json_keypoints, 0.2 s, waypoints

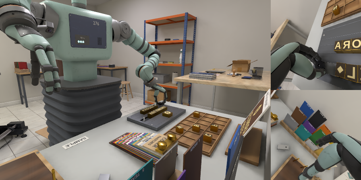R 382 -314 249, 0 0 -100, 100 0 0, 81, tips 13 -10 103, 18 89 104, 3 90 105. L 271 314 37, -1 0 -100, -67 -74 1, 20, tips 13 -22 105, 20 -55 105, 5 -55 106. Base. Camera 713 -421 303, -64 74 -22, 76 65 0
{"right": {"points": [381.2, -314.0, 369.4, 331.2, -314.0, 249.2, 431.8, -313.6, 249.5], "thumb": [12.7, -10.4, 103.3], "index": [17.8, 89.1, 104.3], "middle": [3.4, 89.7, 105.3]}, "left": {"points": [271.3, 313.8, 157.2, 257.0, 298.5, 37.4, 284.2, 328.5, 37.1], "thumb": [13.2, -22.1, 104.7], "index": [20.4, -55.4, 105.4], "middle": [5.4, -54.9, 105.8]}, "base": [0.0, 0.0, 0.000]}

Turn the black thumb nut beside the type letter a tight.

{"right": {"points": [380.7, -313.7, 369.5, 330.8, -313.7, 249.4, 431.4, -313.3, 249.7], "thumb": [12.6, -10.3, 103.3], "index": [17.8, 89.0, 104.3], "middle": [3.4, 89.6, 105.3]}, "left": {"points": [270.7, 314.2, 157.1, 260.0, 308.6, 37.2, 281.2, 318.5, 37.1], "thumb": [14.2, -37.1, 99.7], "index": [19.4, -49.4, 103.4], "middle": [5.4, -47.9, 102.8]}, "base": [0.1, -0.1, 0.000]}
